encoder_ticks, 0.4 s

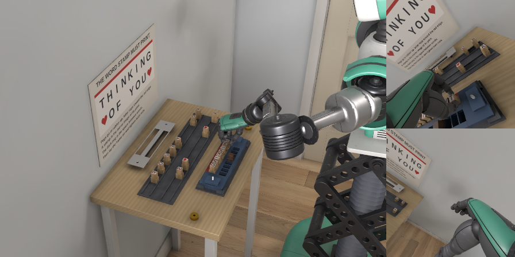R joints -2 138 40 109 118 -68 47, 442 -179 1278, 0 0 -100, 100 0 0, 96, tips 15 -12 123, 21 106 124, 4 106 125, -13 107 122, -28 104 102. L joints 96 58 -116 131 26 -69 95, 444 158 888, 11 2 -99, -99 -4 -11, 3, tips 15 -35 124, 15 -61 125, 6 -45 63, -10 -43 56, -22 -41 51. Torso joints 277. Base. Camera 45 1426 1939, 30 -74 -60, -92 -38 0
2031,3621,2506,3289,3395,1280,2580,96,15,-12,123,21,106,124,4,106,125,-13,107,122,-28,104,102,3142,2708,723,3537,2348,1266,3129,3,15,-35,124,15,-61,125,6,-45,63,-10,-43,56,-22,-41,51,277,0,0,2048

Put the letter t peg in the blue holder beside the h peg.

2031,3621,2506,3289,3395,1280,2580,96,15,-12,123,21,106,124,4,106,125,-13,107,122,-28,104,102,3139,2712,722,3537,2341,1272,3132,2,15,-34,124,15,-62,125,6,-44,63,-11,-44,55,-21,-41,52,277,0,0,2048
